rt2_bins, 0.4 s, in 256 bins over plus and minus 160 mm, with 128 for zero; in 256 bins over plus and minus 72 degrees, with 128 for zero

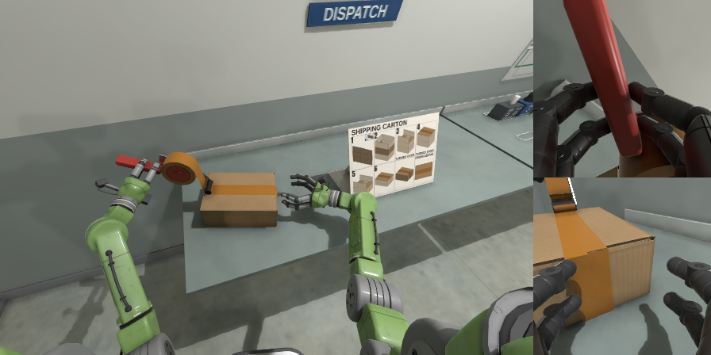R 633 -130 88, 47 87 -17, 88 -48 -1, 81, tips 19 -48 147, 18 49 147, -18 48 146, -18 -49 146. L 653 344 221, 100 -9 -1, -5 -60 80, 17, tips 19 11 145, 18 -22 147, -18 -12 145, -18 21 147. Base. Camera 114 -6 695, 70 -5 -72, -7 -100 0

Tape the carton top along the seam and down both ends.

0 142 136 114 128 128 128 92 128 128 128 128 128 128 128 128 128 128 128 128 129 158 112 107 130 128 253 128 128 128 128 128 128 128 129 127 128 127 127 128 128 128
